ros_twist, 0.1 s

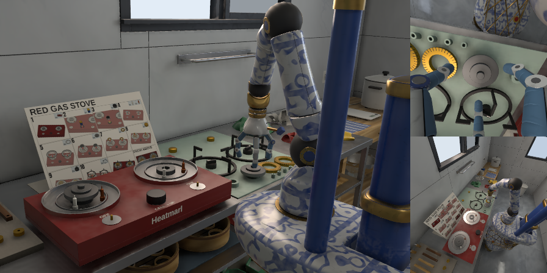R 353 -152 78, 0 -1 -100, 34 94 -1, 100, tips 0 -58 146, 51 29 147, -50 29 147. Base. Camera -426 914 576, 66 -69 -31, -71 -70 4

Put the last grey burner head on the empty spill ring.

twist: {linear: {x: -0.004, y: 0.010, z: -0.047}, angular: {x: 0.00, y: 0.00, z: 0.00}}
gripper: {position: 0.101}
thumb: {thumb_x: 0.000, thumb_y: 0.000, thumb_z: 0.000}
index: {index_x: 0.000, index_y: 0.000, index_z: 0.000}
middle: {middle_x: 0.000, middle_y: 0.000, middle_z: 0.000}
cmd_vel: {linear: {x: 0.000, y: 0.000}, angular: {z: 0.00}}
